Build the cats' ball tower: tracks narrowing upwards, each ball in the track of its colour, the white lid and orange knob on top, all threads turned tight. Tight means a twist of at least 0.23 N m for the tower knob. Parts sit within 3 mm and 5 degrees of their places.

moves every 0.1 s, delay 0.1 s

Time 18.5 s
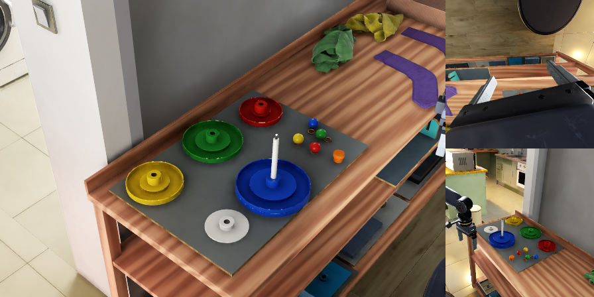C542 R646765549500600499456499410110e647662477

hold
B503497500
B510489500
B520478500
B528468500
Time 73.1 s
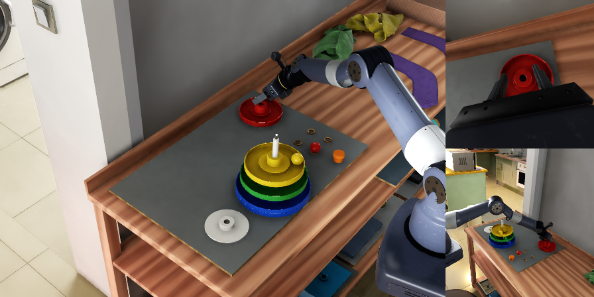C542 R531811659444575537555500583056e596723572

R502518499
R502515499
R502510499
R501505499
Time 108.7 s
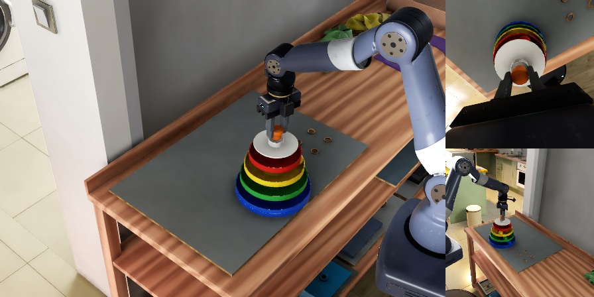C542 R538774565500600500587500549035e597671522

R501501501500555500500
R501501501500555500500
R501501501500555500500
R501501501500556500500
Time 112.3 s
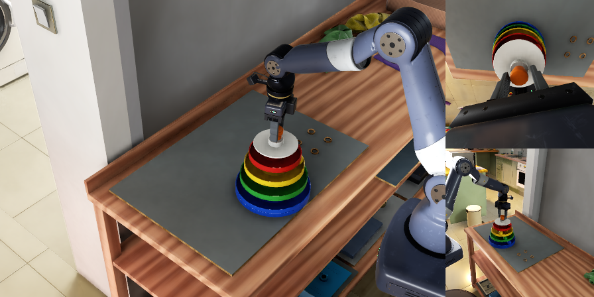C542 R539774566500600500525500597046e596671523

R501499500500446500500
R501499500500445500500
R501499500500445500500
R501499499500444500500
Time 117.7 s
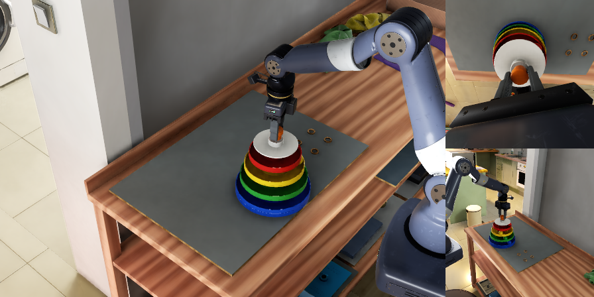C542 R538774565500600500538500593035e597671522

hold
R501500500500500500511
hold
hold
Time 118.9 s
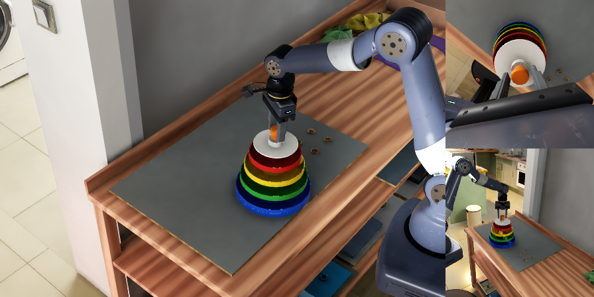C542 R538774565500600500455500589046e597671522

R501499500500446499500
R501500500500445499500
R501500500500445500500
R501499500500445500500
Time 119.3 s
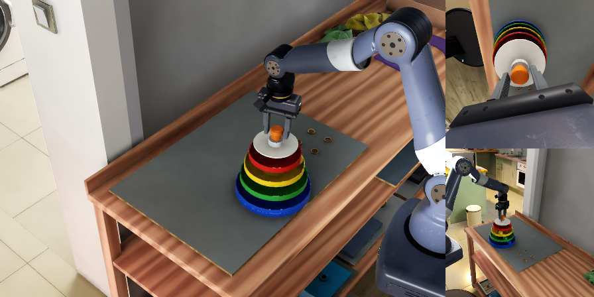C542 R538774565500600500404501527046e596671522

R501499500500445500500
R500500500500444500500
R501500500500445500500
R501499500501445500500
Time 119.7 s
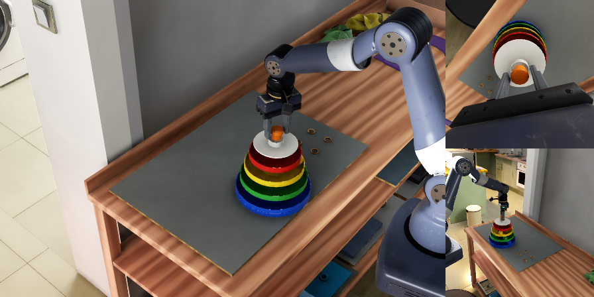C542 R538774565500600500415500447046e597671522

R501499500501444500500
R501499499500445499500
R501499500500446499500
R500500500500446500500
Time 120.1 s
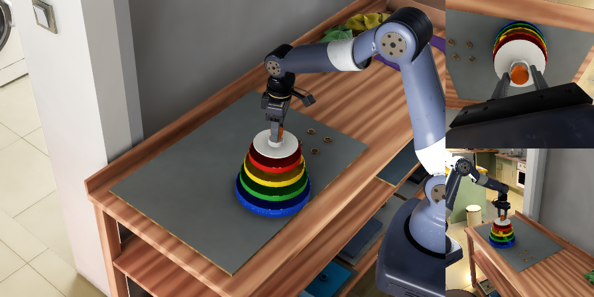C542 R539774565500600500484500401046e597671522

R501500500500446500500
R501499500501446500500
R501499500501445500500
R501499499500445500500
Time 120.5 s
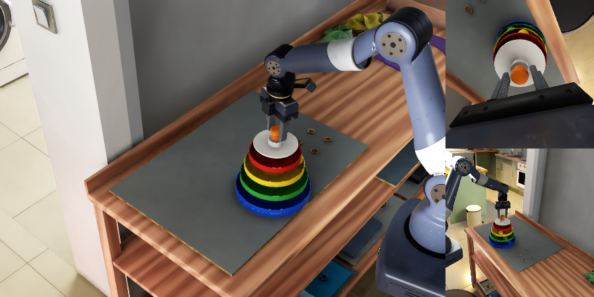C542 R538774565500600500561500421046e597671522

R501500500500444499500
R501499500500449500500
R500499500500469500500
hold
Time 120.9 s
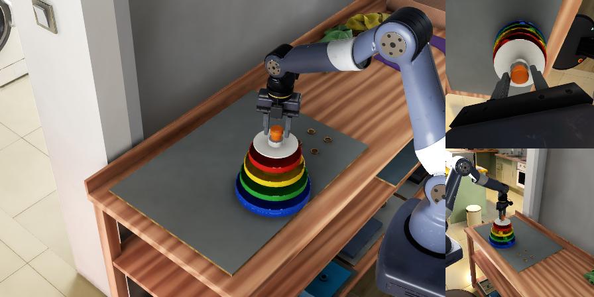C542 R539774565500600500599500486046e597671522

hold
R501500499500500500487
hold
hold
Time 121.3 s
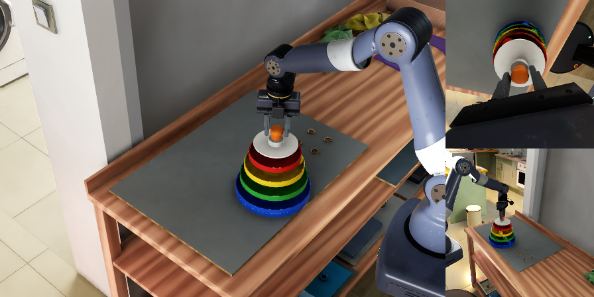C542 R538774565500600500599500490038e597671522

hold
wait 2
R501499500500523500500
R501499500500546501500
R501499500500555501500
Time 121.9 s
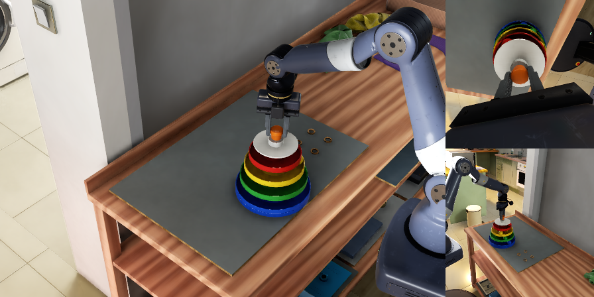C542 R538774565500600500597499476035e597671522

R501499500500555500500
R501499500500556501500
R501499500500554501500
R501499500500554500500
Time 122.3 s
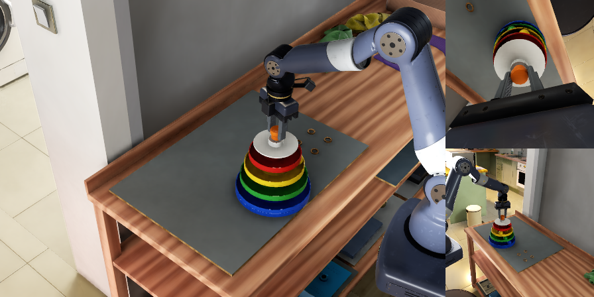C542 R538774565500600500547500412035e597671522

R501499500500554500500
R501499500500555501500
R501499500500555501500
R501499500500555501500
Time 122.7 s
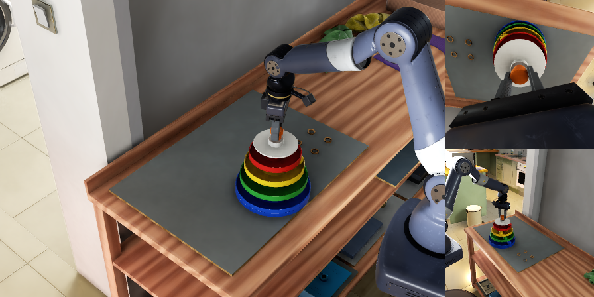C542 R538774565500600500457500410035e597671522

R501499499500555500500
R501499499499556501500
R501500499499555501500
R501500499500554501500
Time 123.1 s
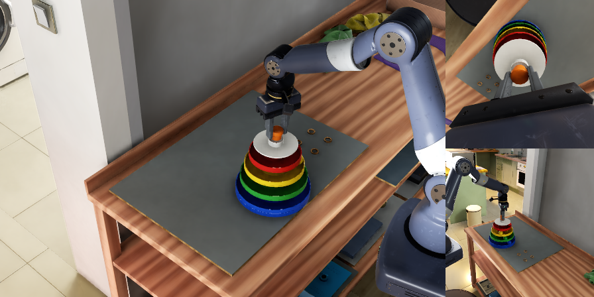C542 R538774566500600500408500462035e597671522

R501500499500554501500
R501500499499555501500
R501500499499556501500
R501500499500555501500
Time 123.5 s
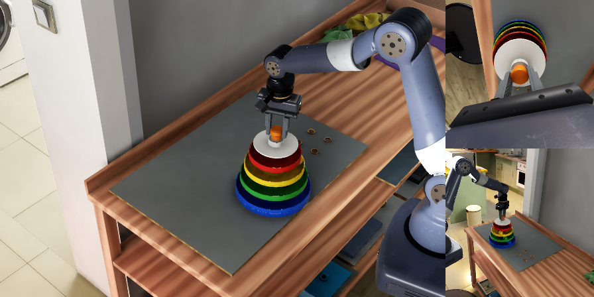C542 R539774566501600500409501542035e596671522

R500500499500555501500
R500500500500555501500
R500500500500555501500
R500500500500555501500
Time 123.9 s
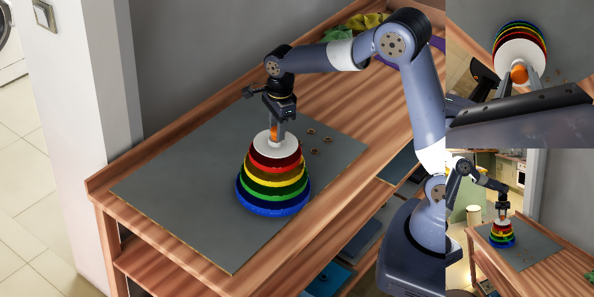C542 R539774565501600500470501595035e596671523

R500500500501552501500
R500500500501531501500
R500500500501511501500
hold
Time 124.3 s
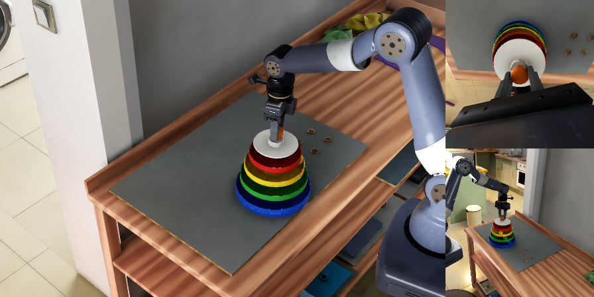C542 R539774565501600500537500593035e596671523

hold
R500500500500500500512
hold
hold
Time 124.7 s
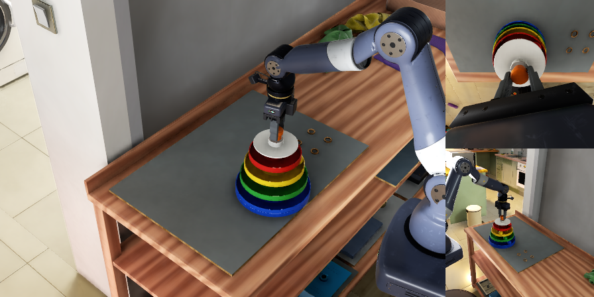C542 R539774565500600500539500592036e596671523

hold
R501499500500496500500
R501499500500477500500
R501499500501456500500
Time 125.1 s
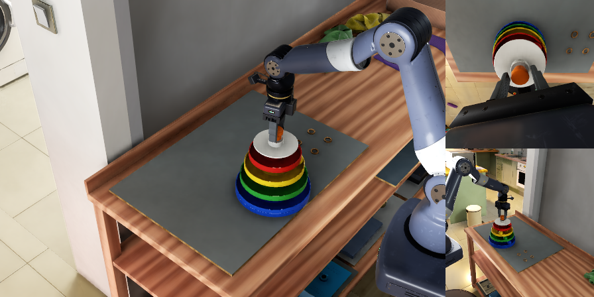C542 R538774565500600500537500593047e596671523

R501499500501446500500
R501499500500445500500
R501500500500446500500
R501500500500445500500
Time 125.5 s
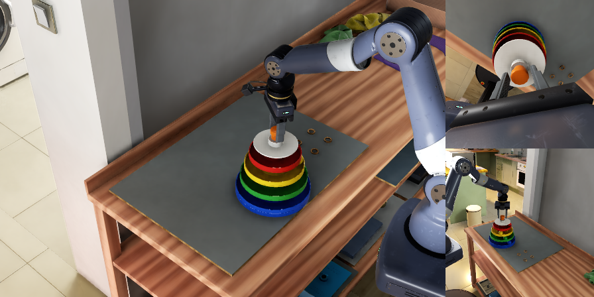C542 R538774565500600500465500594047e597671522

R501499499500446500500
R501499500500446499500
R501499500500445499500
R501500500500444500500
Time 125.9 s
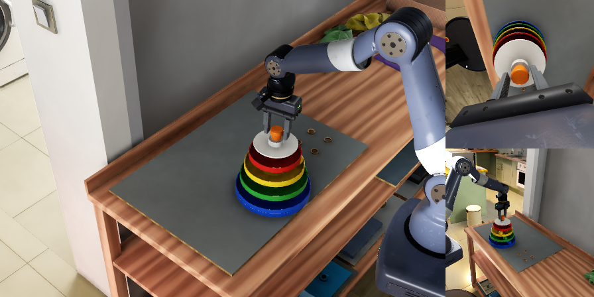C542 R539774565500600500407500537047e597671522

R501499500500445500500
R501499500500446500500
R500499500500445500500
R501500500501444500500
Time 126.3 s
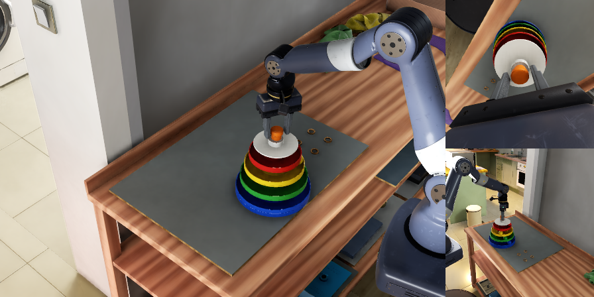C542 R539774565500600500410500456047e597671522

R501500499501446500500
R501499499500446500500
R501499500500444499500
R501499500500445499500
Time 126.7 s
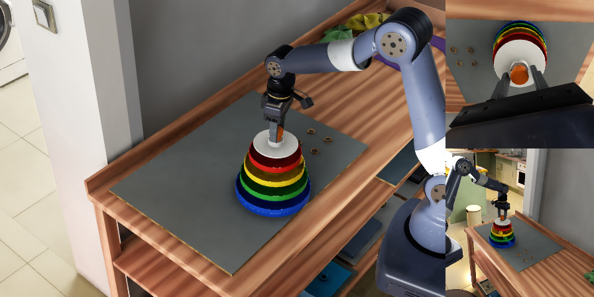C542 R539774565500600500473500404047e597671522

R500500500500446500500
R500500500500446500500
R501500500501444500500
R501499500501445500500
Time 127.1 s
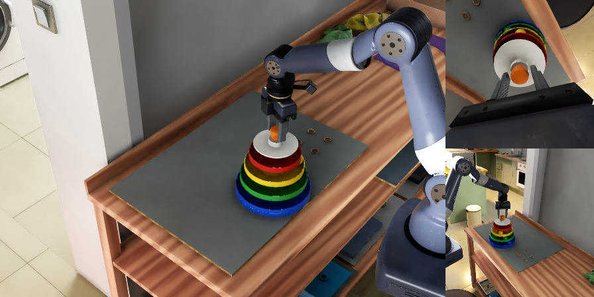C542 R538774565500600500553499415047e596671523

R501499500500445500500
R501499500500450500500
R501499500500468500500
hold
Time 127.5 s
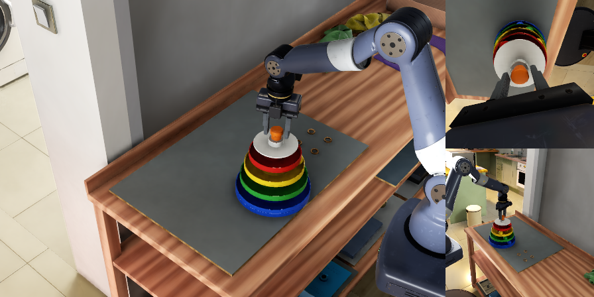C542 R538774565500600500598500480047e597671522

R501500500500498500500
R501500500500500500486
hold
hold
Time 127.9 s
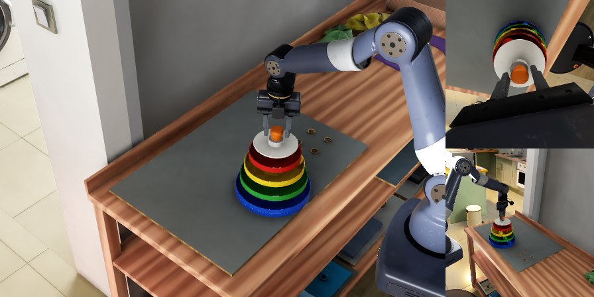C542 R539774565500600500600500490044e597671523

hold
hold
hold
R501499499500523500500
R501499499500546500500
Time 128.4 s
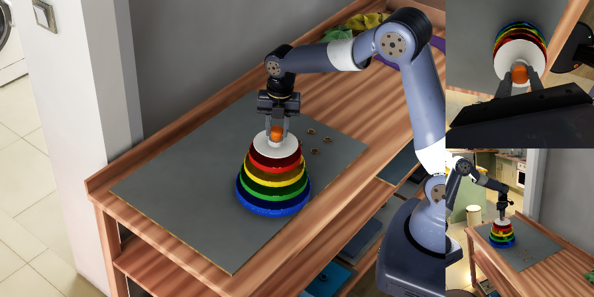C542 R538774565500600500599500485035e597671523

R501499499500554500500
R501499500500556501500
R501500500500556501500
R500500500500555500500
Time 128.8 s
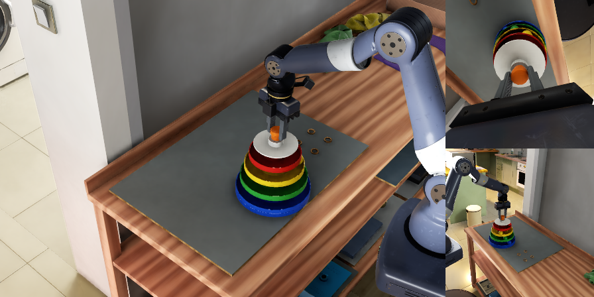C542 R539774565500600500557500418035e597671522

R500500500500555500500
R500500500500555501500
R500500500500556501500
R500500500500556501500
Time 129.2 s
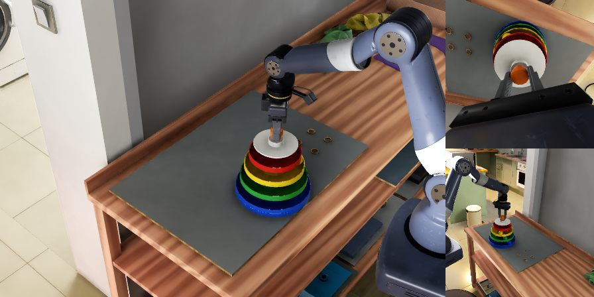C542 R539774565500600500478500402035e596671522

R500500500500555501500
R500500500500554501500
R501500500500555501500
R501500500500556501500
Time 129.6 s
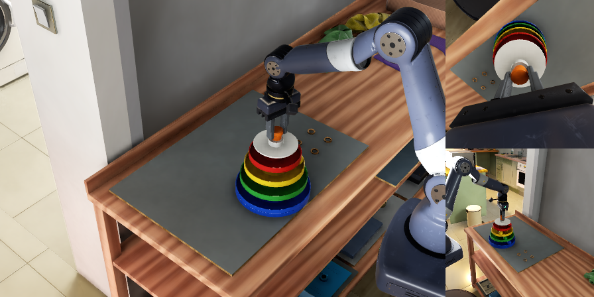C542 R539774565501600500413501451035e596671522

R501500500500556501500
R501500500500554501500
R501500500500554501500
R501500500500556501500
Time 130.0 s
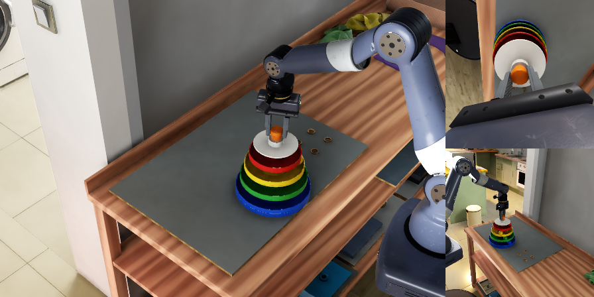C542 R538774565501600500405501531035e596671522

R501500500500556502500
R501500500500554502500
R501500500500554501500
R501500500501556501500
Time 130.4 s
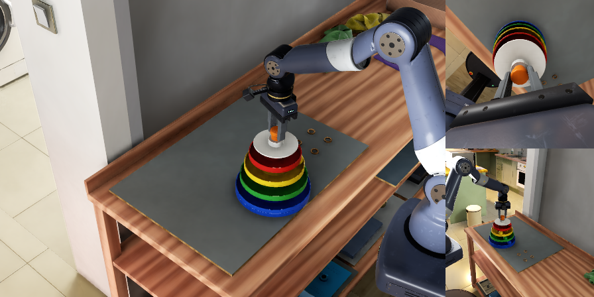C542 R538774565501600499460501592035e596671523

R501500500501555501500
R501500500500551501500
R501500500500532500500
hold
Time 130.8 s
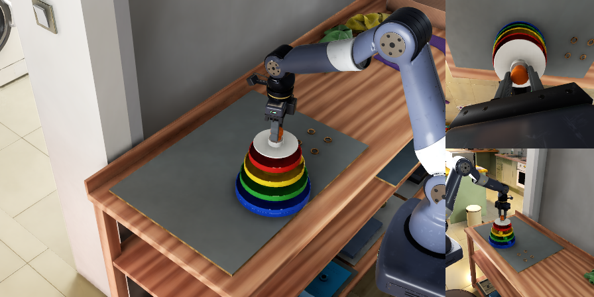C542 R538775565500600500535500594035e596671523

hold
hold
R501500500500500500512
hold
hold
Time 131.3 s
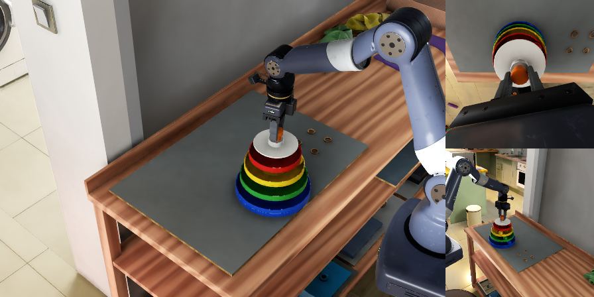C542 R538775565500600500539500592037e596671523

hold
R501499500501488500500
R501499500501466500500
R501499499500450500500
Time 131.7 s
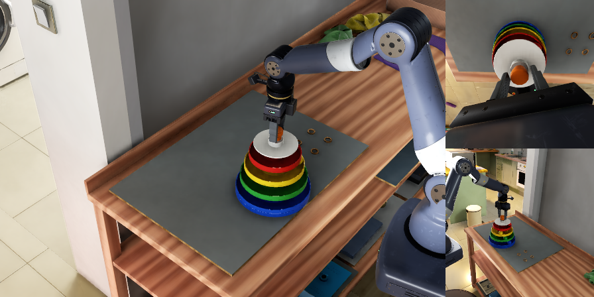C542 R539775566501600500533500595047e596671523

R500499500500446500500
R500499500500447500500
R501499500500445500500
R501500500500445500500
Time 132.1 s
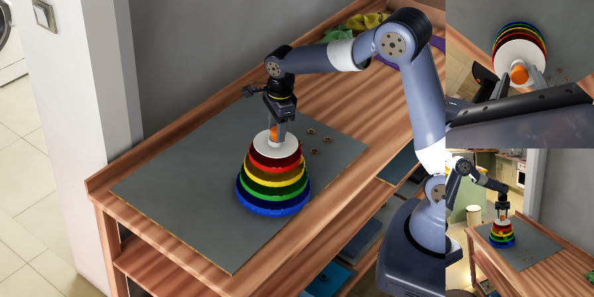C542 R538775565500600500457500590047e596671522

R501500500500446500500
R501499500500447499500
R501499500501445499500
R501500499500446500500
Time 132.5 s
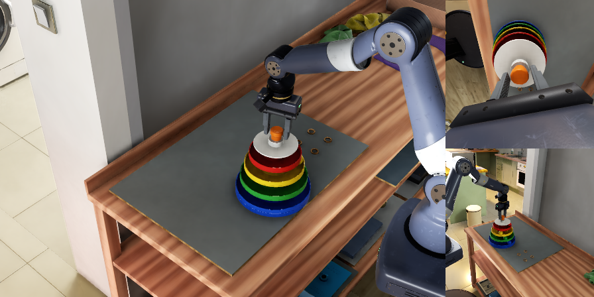C542 R539775565500600500404500529047e596671523

R501499499500447500500
R501499500500447500500
R500499500500445500500
R501500500500446500500
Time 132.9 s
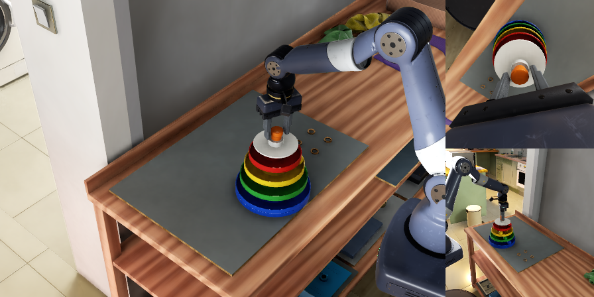C542 R539774565500600500413500450047e597671522

R501500500501446500500
R501499500501446500500
R501499500500447499500
R501499500500446499500
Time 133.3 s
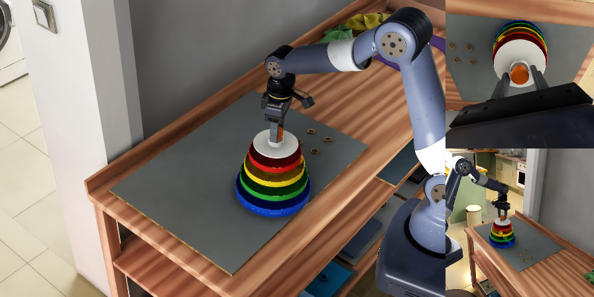C542 R538775565500600500478500403047e597671522

R500500500500446500500
R501499500500445500500
R501499500501445500500
R501499500501447500500
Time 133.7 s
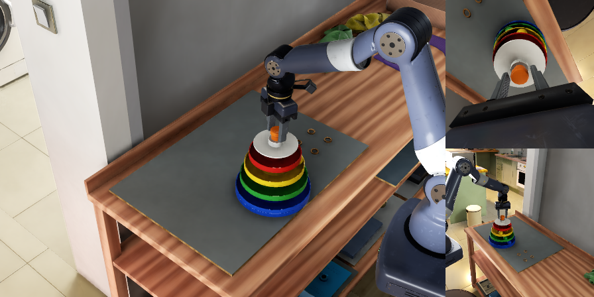C542 R539775565500600499557499418047e596671523

R501500499500446500500
R501500500500446500500
R501500500501445500500
R500499500501446500500
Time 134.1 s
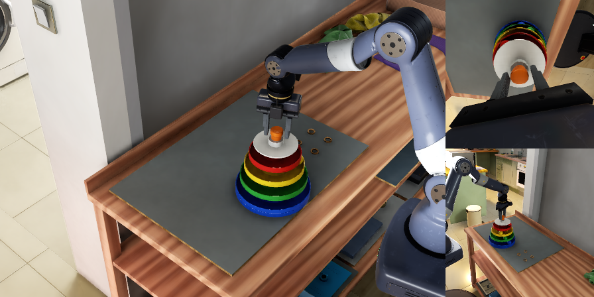C542 R539775565500600500599500486047e597671523

R500499499500446499500
R501499500500458499500
R501500500500480500500
hold
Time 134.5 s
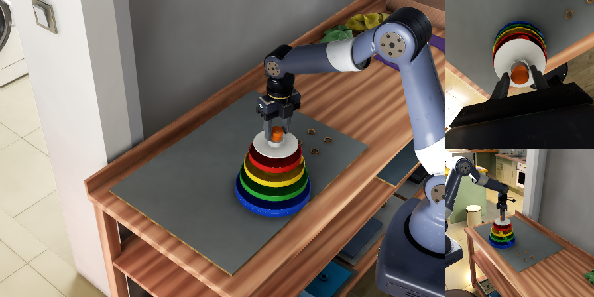C542 R538774565501600500582500557047e596671522

hold
R501499500500500500486
hold
hold
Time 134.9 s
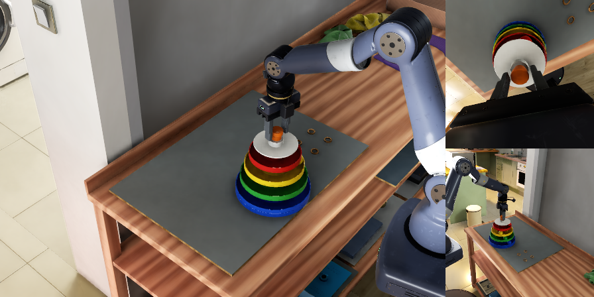C542 R538775565500600500580500560042e596671523

hold
hold
hold
R501499500500523501500
R501500500500547501500
